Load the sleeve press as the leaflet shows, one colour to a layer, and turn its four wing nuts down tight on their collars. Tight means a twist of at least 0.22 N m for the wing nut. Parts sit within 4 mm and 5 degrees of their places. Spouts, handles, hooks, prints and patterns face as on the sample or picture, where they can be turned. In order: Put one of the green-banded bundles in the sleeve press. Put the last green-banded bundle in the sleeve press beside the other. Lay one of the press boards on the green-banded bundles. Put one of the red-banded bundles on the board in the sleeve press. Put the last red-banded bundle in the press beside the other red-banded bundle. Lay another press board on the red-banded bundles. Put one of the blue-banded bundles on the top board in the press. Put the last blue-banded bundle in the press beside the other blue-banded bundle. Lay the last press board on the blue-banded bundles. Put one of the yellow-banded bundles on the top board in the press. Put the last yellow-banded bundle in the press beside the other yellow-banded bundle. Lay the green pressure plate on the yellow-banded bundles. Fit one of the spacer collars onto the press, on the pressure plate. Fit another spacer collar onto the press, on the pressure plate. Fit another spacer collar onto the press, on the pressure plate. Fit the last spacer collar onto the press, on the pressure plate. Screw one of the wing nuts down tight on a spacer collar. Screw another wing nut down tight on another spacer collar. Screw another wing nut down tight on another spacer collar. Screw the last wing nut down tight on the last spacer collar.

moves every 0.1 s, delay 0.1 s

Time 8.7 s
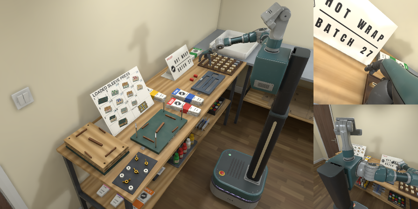C537 R605740719502600499426502568094t515492624i524601626m506602625r490540566l478539559e699666687

B491445522
B491446522
B491447522
B491448522
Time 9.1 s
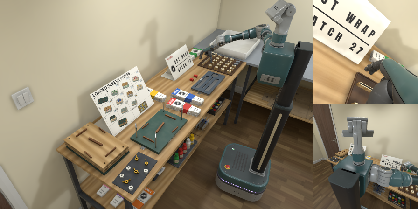C537 R608740733502600500422502563094t515492624i524601626m506602625r490540566l478539559e705666706

B492449521
B492450520
B492451520
B492453519
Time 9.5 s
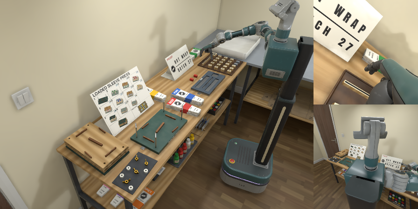C537 R611740745502600500419502558094t515492624i524601626m506602625r490540566l478539559e709666724

B492456519
B493458517
B493461516
B494463515
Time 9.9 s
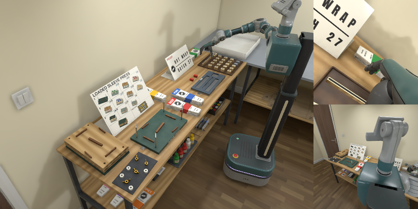C537 R612740756502600500416501554094t515492624i524601626m506602625r490540566l478539559e711666740

B494466514
B495468513
B495471512
B495474511
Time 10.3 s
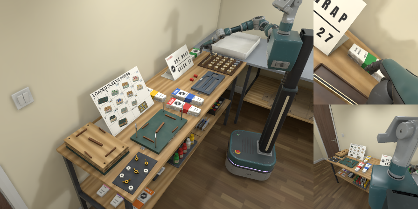C537 R613740765502600500414502550094t515492624i524601626m506602625r490540566l478539559e713666752

B496478509
B497482508
B497485506
B497488505
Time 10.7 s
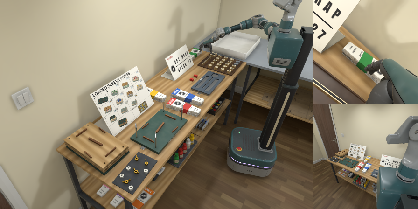C537 R614740770502600500412502548094t515492624i524601626m506602625r490540566l478539559e713666759

B498491503
B499495502
hold
hold
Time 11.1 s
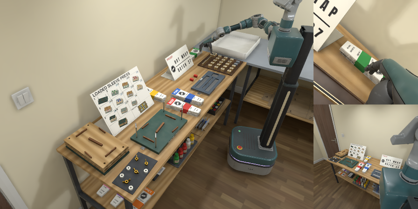C537 R614740772502600500412502547094t515492624i524601626m506602625r490540566l478539559e714666761

R496499504
R491499512
R482500521
R475501525
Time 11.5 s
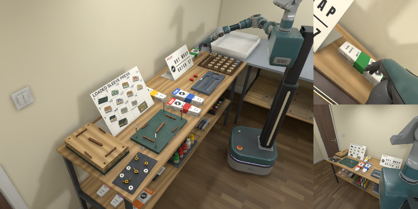C537 R611740775502600500412502547094t515492624i524601626m506602625r490540566l478539559e710667761

R466502525501501500500
R460502522501501501500
R461502518
R467503514
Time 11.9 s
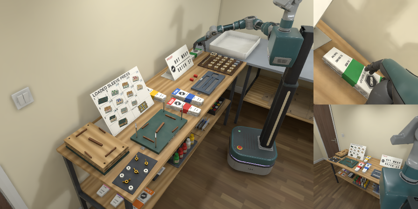C537 R596741785501600500412501548094t515492624i524601626m506602625r490540566l478539559e693671757

R480506508
R491509503
R499507500
R500502499
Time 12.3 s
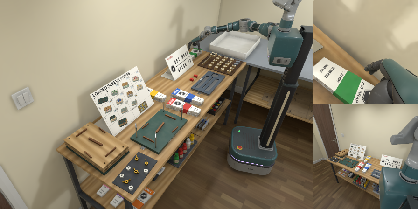C537 R589745789501600500412501548094t515492624i524601626m506602625r490540566l478539559e686673754

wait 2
R501499498
hold
R502498498
R502498497
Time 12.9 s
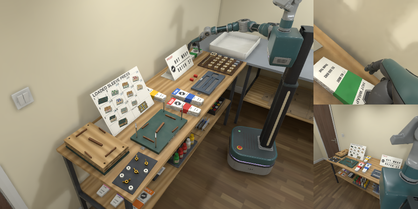C537 R589745789501600500412501548094t515492624i524601626m506602625r490540566l478539559e686673754

hold
hold
hold
R502506499t500506500i500496500m500495500
R502513499
